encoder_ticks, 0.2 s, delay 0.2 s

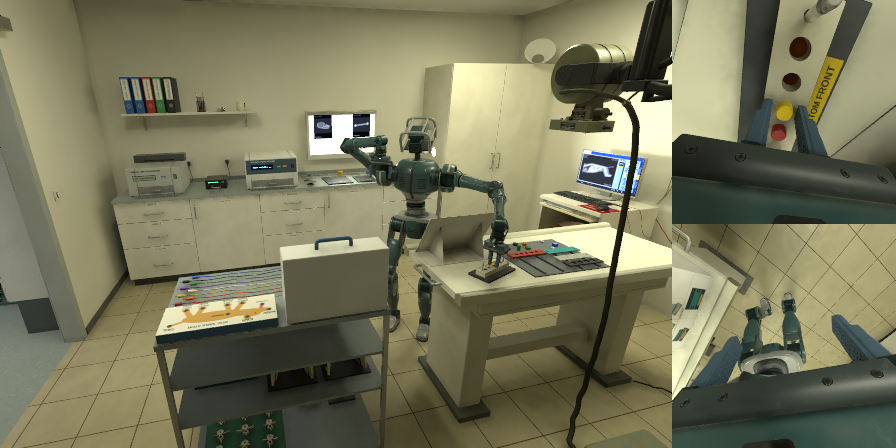R joints 143 42 -102 112 -45 98 -111, 319 -149 429, 0 0 -100, 0 -100 0, 110. L joints 91 62 -120 59 106 -66 -35, 484 545 55, 0 0 -100, -48 -88 0, 29. Torso joints 465. Base. Camera 2319 569 876, -84 -43 -34, -45 89 -1
3670,2521,888,3323,1532,3163,790,110,3079,2751,688,2718,3254,1302,1652,29,465,0,0,2048

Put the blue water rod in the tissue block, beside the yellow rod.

3670,2522,888,3323,1532,3163,790,110,3149,2786,705,2764,3218,1228,1671,29,465,0,0,2048
